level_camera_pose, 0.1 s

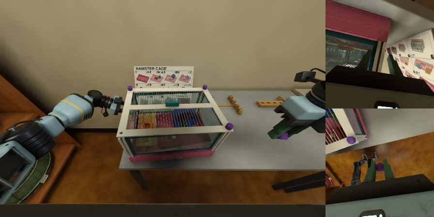R 330 268 166, 0 100 2, 100 0 0, 21. L -188 480 467, 86 50 8, -9 0 100, 46. Base. Head 0 45. Camera 1354, 0 71 71, 100 0 0
R583567291500600502600500500021 L453620367586550508491500600046 B500500500 E500500

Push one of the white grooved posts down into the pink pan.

R583567291500600502600500500000 L453620367586550508491500600052 E499500
